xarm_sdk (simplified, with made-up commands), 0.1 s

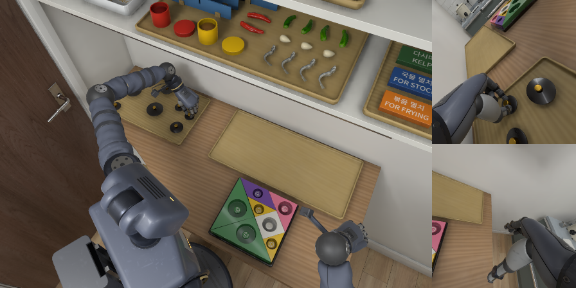R 492 -260 1077, 0 0 -100, 100 0 0, 96, tips 15 -12 123, 21 106 124, 4 106 125, -13 107 122, -28 104 102. L 433 520 852, 0 0 -100, -34 94 0, 2, tips 15 -34 124, 16 -58 125, 7 -44 72, -10 -40 63, -21 -39 58. Base. Camera 91 -295 2043, 26 44 -86, 84 -55 -3
right.set_servo_cartesian([491.7, -259.8, 1077.0, -180.0, 0.0, 90.0])
right.set_gripper_position(850)
right.move_thumb(15.0, -12.1, 123.1)
right.move_index(21.1, 105.7, 124.2)
right.move_middle(4.0, 106.3, 125.3)
right.move_ring(-12.5, 106.7, 121.6)
right.move_little(-28.2, 104.4, 102.2)
left.set_servo_cartesian([433.4, 519.6, 852.4, 179.9, 0.1, -159.9])
left.set_gripper_position(20)
left.move_thumb(15.3, -33.8, 124.1)
left.move_index(15.8, -58.3, 125.3)
left.move_middle(6.7, -43.7, 71.6)
left.move_ring(-10.1, -40.4, 63.4)
left.move_little(-21.1, -39.3, 57.6)
base.move(0.0, 0.0, 0.0)

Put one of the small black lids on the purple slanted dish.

right.set_servo_cartesian([491.6, -259.9, 1077.0, -180.0, 0.0, 90.0])
right.move_thumb(14.9, -12.0, 123.1)
left.set_servo_cartesian([433.5, 519.4, 852.5, 179.9, 0.1, -159.9])
left.set_gripper_position(0)
left.move_thumb(16.3, -43.8, 121.1)
left.move_index(17.8, -49.3, 122.3)
left.move_middle(6.7, -43.7, 68.6)
left.move_ring(-10.2, -40.4, 61.2)
left.move_little(-20.1, -39.3, 54.6)
